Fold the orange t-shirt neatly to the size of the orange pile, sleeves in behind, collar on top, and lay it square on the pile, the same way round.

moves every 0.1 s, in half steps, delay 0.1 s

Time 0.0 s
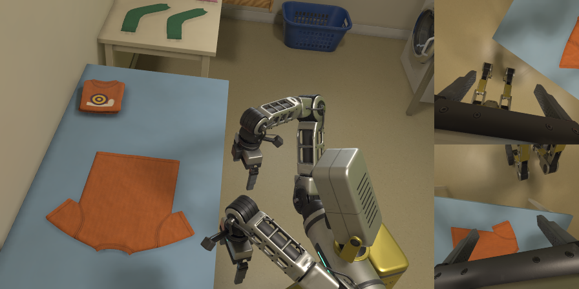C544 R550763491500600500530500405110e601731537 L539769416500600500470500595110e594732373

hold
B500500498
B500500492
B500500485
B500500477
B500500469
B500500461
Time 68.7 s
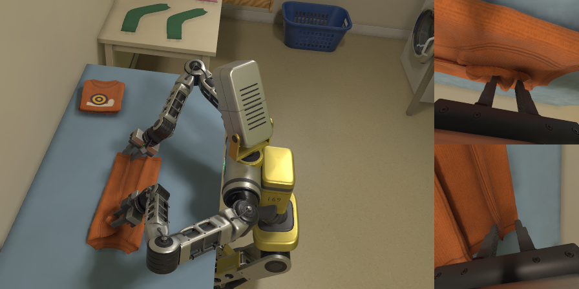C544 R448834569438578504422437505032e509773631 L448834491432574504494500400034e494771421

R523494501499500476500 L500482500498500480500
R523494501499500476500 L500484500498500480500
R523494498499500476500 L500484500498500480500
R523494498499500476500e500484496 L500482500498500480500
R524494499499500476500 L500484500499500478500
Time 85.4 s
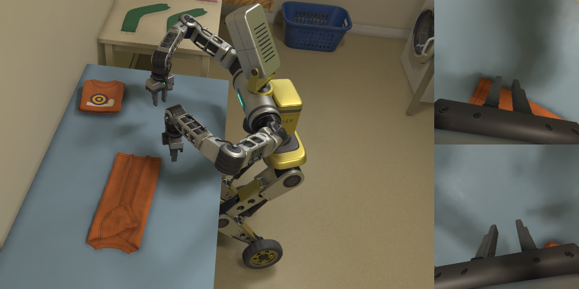C544 R474816632500600499426500432035e496763701 L493824560500600500521500402020e539763505

B506499482
B506499483
B506500483
B505500483
B505500484
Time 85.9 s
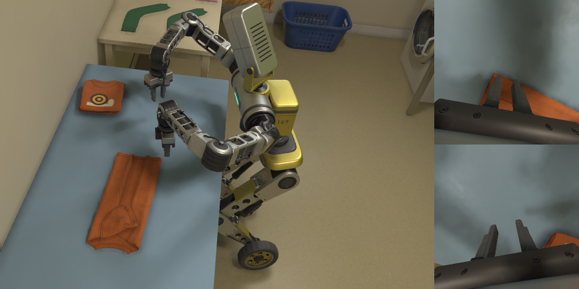C544 R472816639500600499422500437035e498763706 L486824566500600500515500401020e528763508

B505500484
B505500485
B505500486
B505500487
B504500488
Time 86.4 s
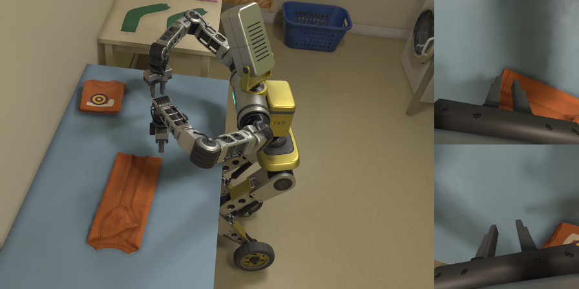C544 R471816644500600499418500442035e501763710 L481824571500600500509500400020e519763511

B503500490
B503500491
B503500492
B502500493
B502500495
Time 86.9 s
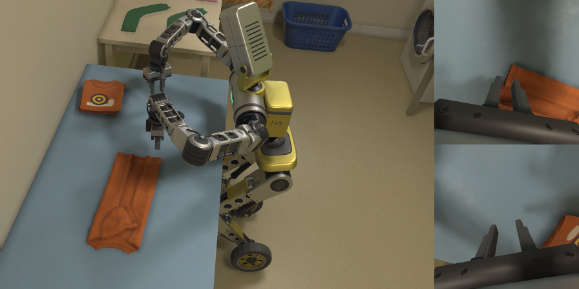C544 R470816648500600499416500445035e503763713 L477824575500600500505500400020e513763513

B501500496
L500500500
hold
hold
hold
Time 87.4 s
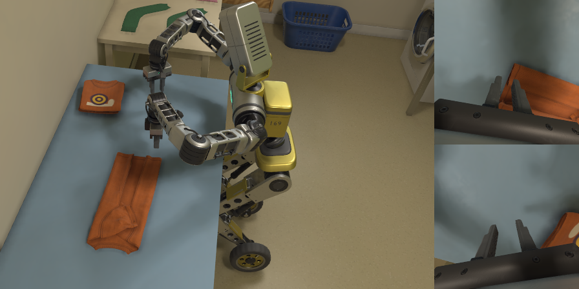C544 R470816650500600499416500446035e503763714 L476824576500600500504500400020e512763514

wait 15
B500500497
B501500485
B502500470
L499500502 B503500462
R501500503 B502500467
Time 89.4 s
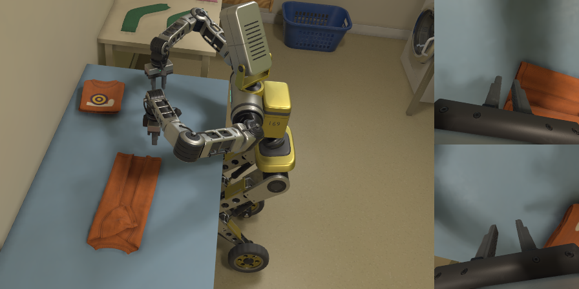C544 R471816656500600500413500451035e507763717 L474824582500600500498500400020e507763516

B501500483
R499500497 L501500498
hold
hold
hold
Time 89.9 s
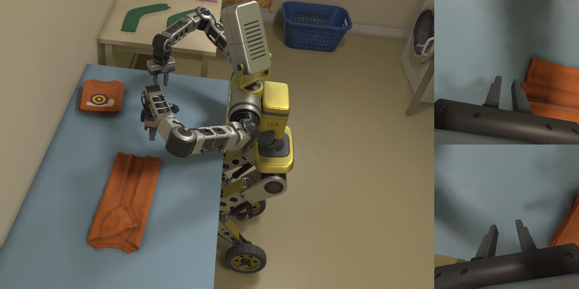C544 R473816660500600499411500455035e513763720 L472824586500600500494500400020e500763521

R498500499500498500500 L499498487500494500500
R498498499502496501503 L495496473500488500500
R496498500501494503500 L494496465502486501500
R496496500501494503500 L493496462502484501500
R496498500501494503500 L492496460500482500500
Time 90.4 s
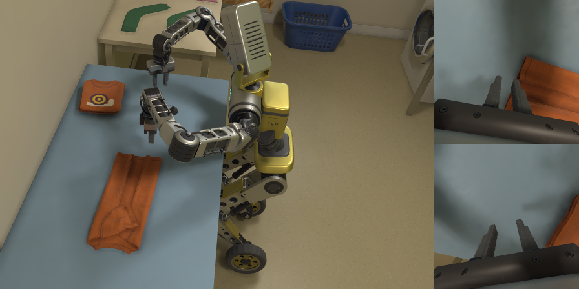C544 R472816660499600500412499452038e513763720 L471823581500600501502501400020e503764517

R496496500502494504500 L492496457499480502500
R496496500503494502500 L492494452499478502500
R494496498503492502504 L492494450500478500500e527504472
R494498498501492503500 L490496449500476500500e529502473
R494498498501492503503 L489496446499474502500
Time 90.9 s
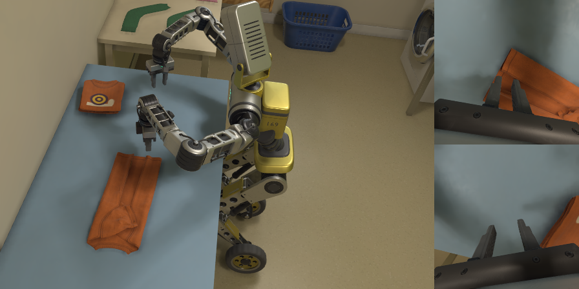C544 R471815660496600502415498447042e512763719 L468822568499600500522501402020e509766509

R494496498502492504500 L490494444501472503500
R494496498502490504500 L490494444502472501500
R494496498502490504500 L489496443500472500500
R493496500502490504505 L488496440499470502503
R493496500502490504500 L488496440501468503500
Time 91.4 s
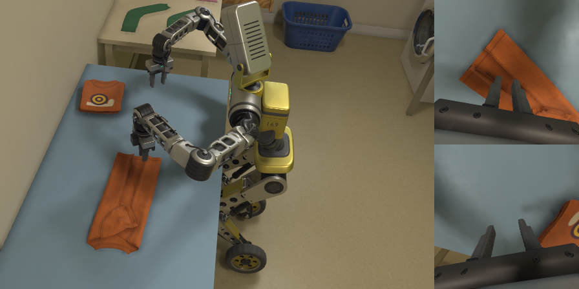C544 R469814660493600503420496440050e512762719 L465820553498600500547502412020e517769502

R494496498504490505503 L491496440502468501500
R492496497504488505500 L488496440500468500500e524504484
R492494497502488504500 L488498440500466500500
R491494499502490504500 L490498441501466503500
R491496499502488504505 L491498440501466503500
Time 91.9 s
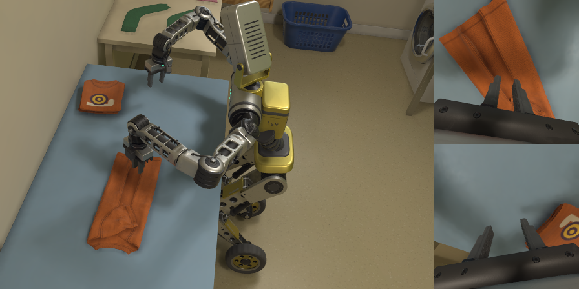C544 R467812659489599505427495432053e511761718 L462819537496600501572503430023e524771497

R491496499504488505500 L488498440502464501500
R491496499504488505503 L487500442502464501500
R492494497502488504500 L490500441502464501500
R492494497502488504503 L491500443501462503500
R489494498504488505500 L489502446501462503500
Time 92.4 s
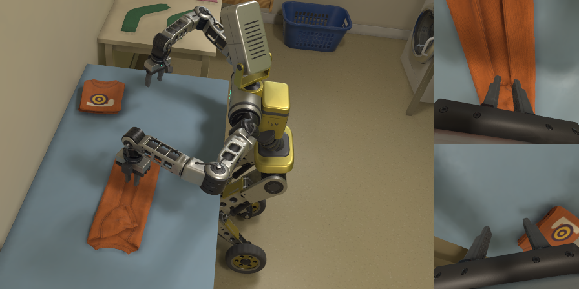C544 R465811659484599506436494424064e511761717 L459819520495600501591505458023e528775494

R489494498504488505503 L489502446502462501500
R492494497502488504500 L491502447502462501500
R492494497501488506504 L492504450502462501500e506498499
R489494498503488507500 L490504451503462502500
R491494499504486505503 L491502454503464502500
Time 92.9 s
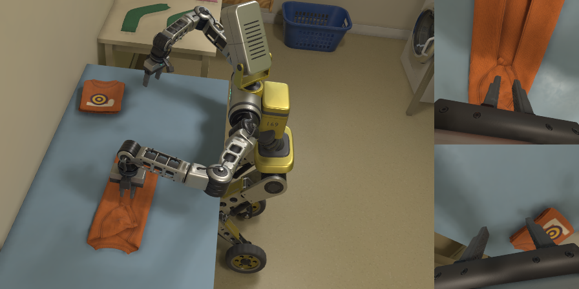C544 R462810658479597507445494417071e511761716 L457820506493600501600507493023e531776493

R492494497504486505500 L493506455502464501500
R491494499504488505500 L492506457502462501500
R489494498502488504500 L491506459503462502500
R490494496502488504505 L491508461503464502503
R492496497504488505500 L493508462502464501500
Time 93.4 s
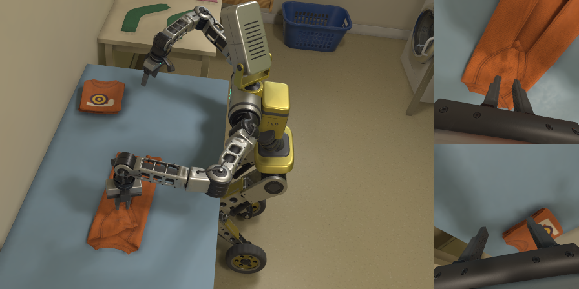C544 R459808658474596507456494410079e511761716 L454821494491600501596508529023e531777493

R492496497504488505503 L494508465502464501500
R491494499502488504500 L494508468503464502500
R491494499502488504503 L493508470503464502500
R492496497501490506500 L495510471503466502500
R492496497501490506503 L495510473503466502500e494496501
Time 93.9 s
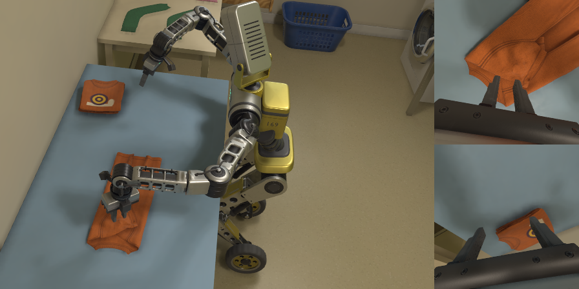C544 R457807657469595506467495406085e510760716 L453824485490599501580508559026e530777493

R492494497502488504500 L496510476503466502500e494494501
R492494497502488504500 L495508478502468501500
R492496497504490505500 L497512479503470499500
R492496497504490505504 L496512481504470500500
R492496497502490504500 L496512483503470502500
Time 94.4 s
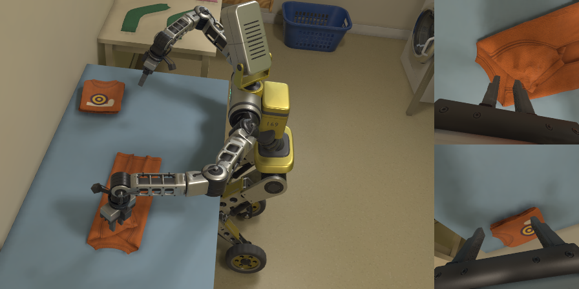C544 R455805657464593505476497403092e511760716 L452827479489599501559506581026e528777494

R494494498501492503500 L498510485503472502500
R494496498502492504500 L498510485503474502500
R494496498502492504504 L497510486503474502500
R494496498503492502500e503492499 L497510489503476499500
R494496498503492502500 L498510492503478499500
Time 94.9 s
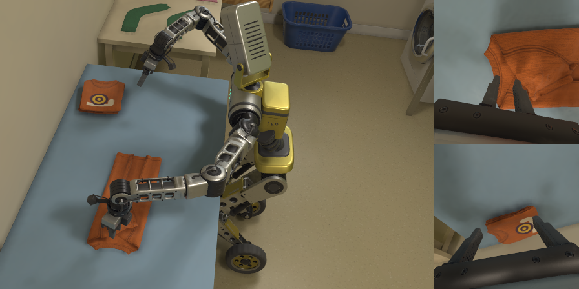C544 R453804656461592504485498401096e511760716 L451830475487599501536504593026e527778494

R495496497501492503500 L498510492502478501500
R496498500501494503503 L498510492503478502503
R497498501501494503500 L499508494502482501500
R496498500502494501500 L499508494502484501500
R496498500502494501500 L499508494502484501500
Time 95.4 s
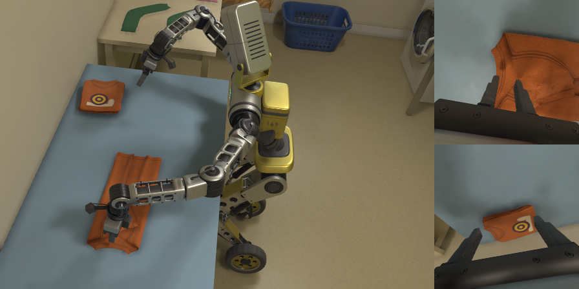C544 R452803656459591503491499400099e511759716 L450832473486599501517502598029e527779495

R497498498502496501500 L499506494503486499500
R498498499501498503500
hold
hold
hold
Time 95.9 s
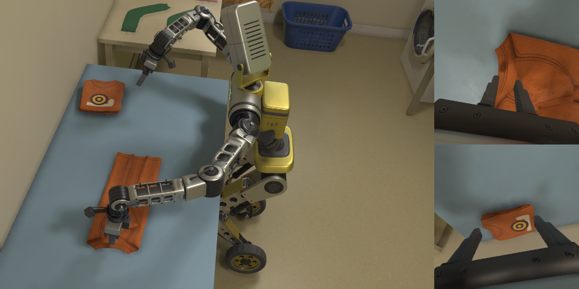C544 R451803656457590502494500400099e511760716 L450833472486599501510500600029e526779495

L500508500502500501500
L500516500
L500520500503500499500
L500522500504500500500
L500520500
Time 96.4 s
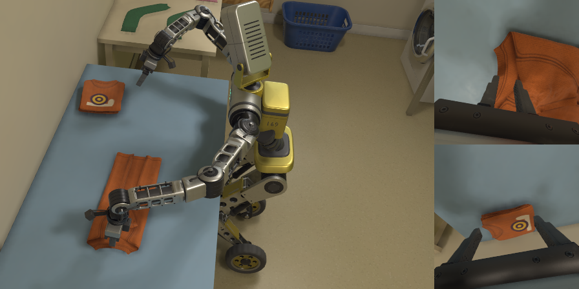C544 R451803656457590502494500400099e511760716 L450836472486599503510499600029e526780495

L501516498503500499500
L500510500503500499500
hold
hold
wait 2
L500504500
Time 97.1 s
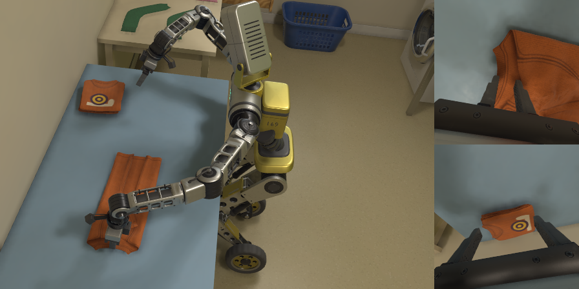C544 R451803656457590502494500400099e511760716 L450839472486599505509496599029e525781495

L500506500
L500506500
L500504500500500500497
L500504500
hold
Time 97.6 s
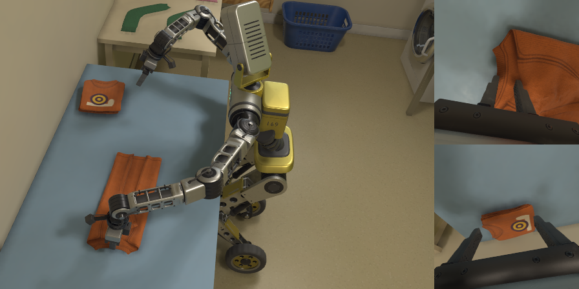C544 R451803656457590502494500400099e511760716 L450840472486599505509496599026e525781495

L500504500
L500506500
hold
L500506500500500500503
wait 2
L500504500500500500497
L500506500
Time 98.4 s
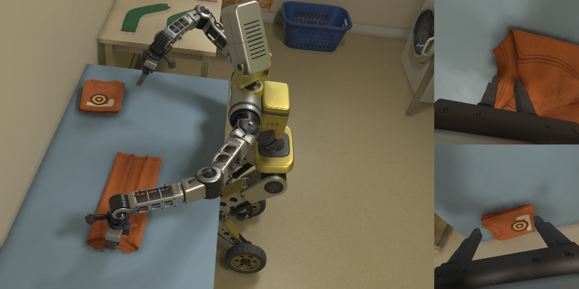C544 R451803656457590502494500400099e511760716 L450840472486599504509497600029e525782495

hold
L499506502501500498497
hold
L500506504500500500497
L501506506
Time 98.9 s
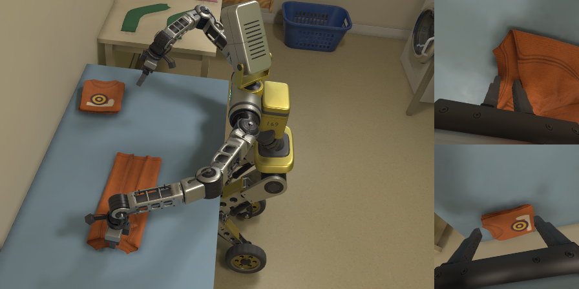C544 R451803656457590502494500400099e511760716 L450840472486599504509497600023e525781495

L501506506503500499495
L501508506
L501508506501500498496
L501506506
L501506506500500500497
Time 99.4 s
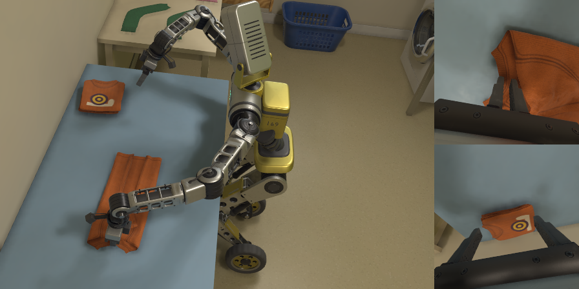C544 R451803656457590502494500400099e511760716 L450840473486599505509497600012e526782495

L501508506
L501508506501500498495
L500508507
hold
hold
